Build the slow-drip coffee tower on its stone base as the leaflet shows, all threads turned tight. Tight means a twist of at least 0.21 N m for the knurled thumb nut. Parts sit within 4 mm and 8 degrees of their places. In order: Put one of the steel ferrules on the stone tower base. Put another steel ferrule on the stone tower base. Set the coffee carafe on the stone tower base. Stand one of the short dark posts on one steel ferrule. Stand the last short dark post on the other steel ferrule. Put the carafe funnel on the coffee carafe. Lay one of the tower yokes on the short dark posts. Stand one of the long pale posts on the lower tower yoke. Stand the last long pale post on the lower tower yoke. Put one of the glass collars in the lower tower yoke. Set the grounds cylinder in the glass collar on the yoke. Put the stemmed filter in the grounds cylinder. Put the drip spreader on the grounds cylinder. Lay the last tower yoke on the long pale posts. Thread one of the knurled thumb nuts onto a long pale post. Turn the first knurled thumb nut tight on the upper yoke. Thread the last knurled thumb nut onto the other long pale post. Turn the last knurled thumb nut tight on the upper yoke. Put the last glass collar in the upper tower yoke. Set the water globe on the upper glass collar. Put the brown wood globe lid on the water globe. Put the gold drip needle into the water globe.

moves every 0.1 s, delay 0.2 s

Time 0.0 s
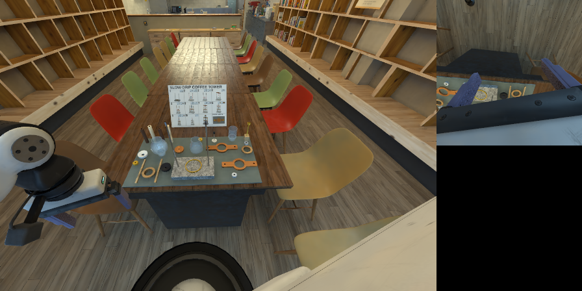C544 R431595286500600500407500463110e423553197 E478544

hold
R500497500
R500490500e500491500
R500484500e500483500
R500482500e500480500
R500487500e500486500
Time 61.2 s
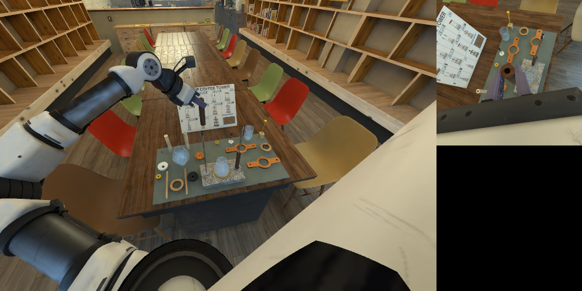C546 R489575373554572545564500423020e410560275 E468546

R502499495
hold
hold
R495502497
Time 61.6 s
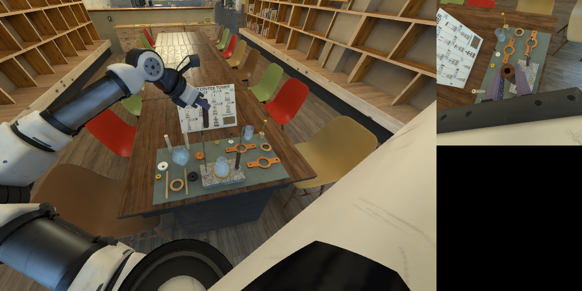C546 R492573368554572544564499423020e409557271 E468546

R491504493
R490506491
R492507493
R495507496
R498506499
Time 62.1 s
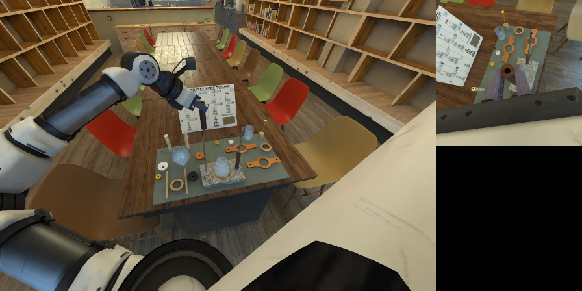C546 R489575366554572545564500423020e408559268 E468546

R500505500
R500505500
R500506500
R500506500
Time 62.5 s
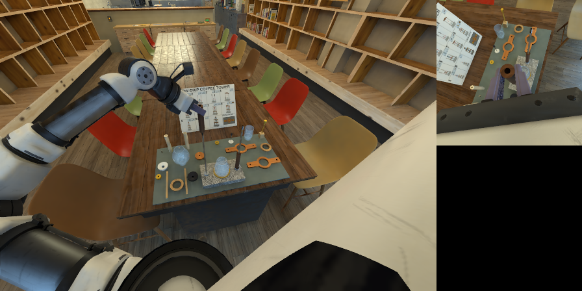C546 R488577365554572545564500423020e407561267 E468546

R500504500
hold
hold
hold
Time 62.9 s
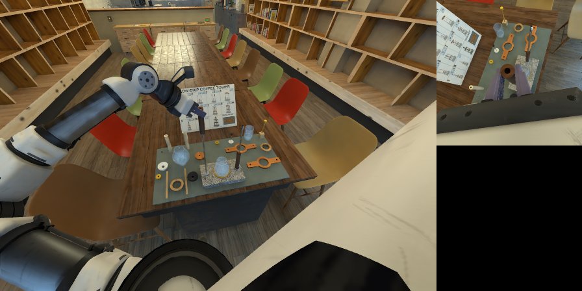C546 R488579365554572544564500423020e407562267 E468546

R500513500
R500526500
R500535500
R500537500
R500538500
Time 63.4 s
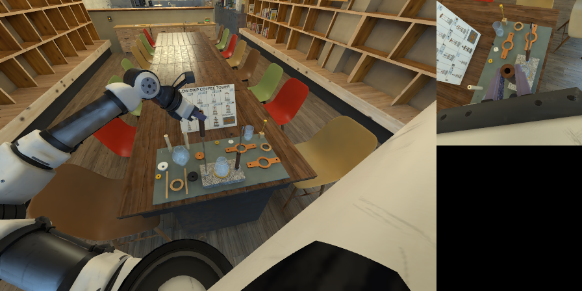C546 R488583365553572544564500423020e406564266 E468546

R500539499
R500539499
R500539500
R500538500
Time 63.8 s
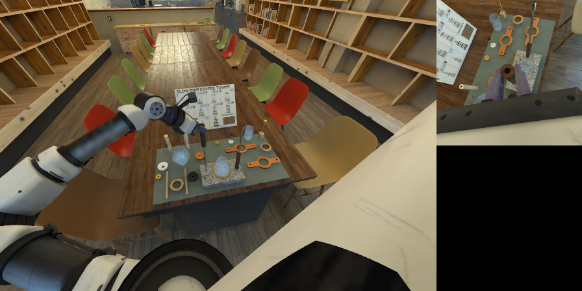C546 R488600365554572545564500423020e405571265 E468546

R500538500
R500538500
R500539500
R500539500
